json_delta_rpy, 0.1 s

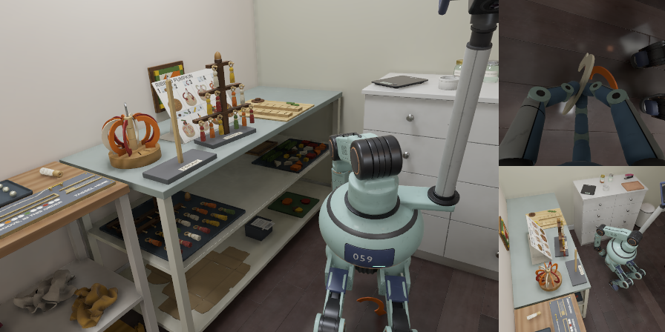R -346 30 206, 27 51 -82, 81 -58 -9, 1, tips 0 -11 146, 5 3 146, -7 3 146. Base. Camera 1022 -37 1283, -87 -29 -40, -29 96 -7

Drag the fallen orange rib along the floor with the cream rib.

{"arm": {"position": {"x": -5.9, "y": -2.5, "z": 4.8}, "rotation": {"roll": -0.1, "pitch": 0.5, "yaw": 0.0}, "grip": 0.05}}
